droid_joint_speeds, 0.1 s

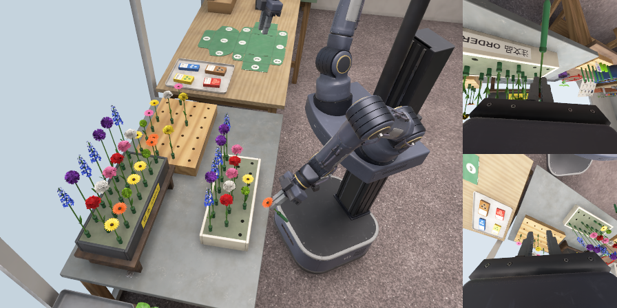R joints -5 -19 -12 101 -22 84 -9, 302 -368 1230, 19 1 -98, 0 100 1, 26. L joints 1 51 -1 128 14 -50 -36, 498 178 883, 75 0 -66, 13 98 14, 4. Torso joints 576. Base. Camera 890 740 1914, -25 -61 -75, -93 38 1

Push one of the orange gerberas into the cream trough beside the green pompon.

[0.00, 0.00, 0.00, 0.00, 0.00, 0.00, 0.00, 0.76, 0.41, -0.10, 0.12, -0.10, -1.07, -0.15, 0.25, 0.94, 0.000, 0.000, 0.000, 0.00]
